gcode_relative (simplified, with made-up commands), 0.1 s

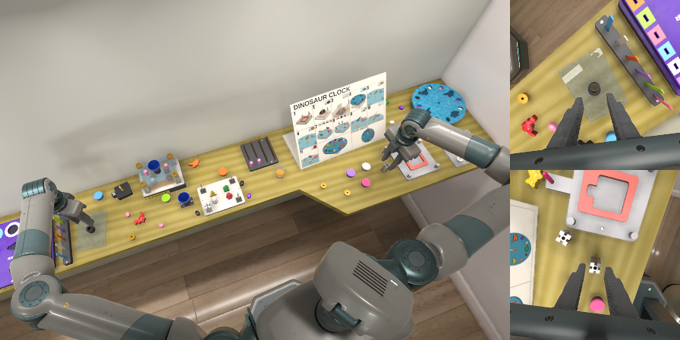R 432 -544 928, 0 0 -100, -100 -1 0, 34. L 670 585 936, 0 0 -100, 55 83 0, 42. Base. Camera 61 143 2041, 44 -16 -88, -40 -92 -3

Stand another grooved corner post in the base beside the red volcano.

T1 G91 G1 X-0.1 Y0.2 Z-5.7
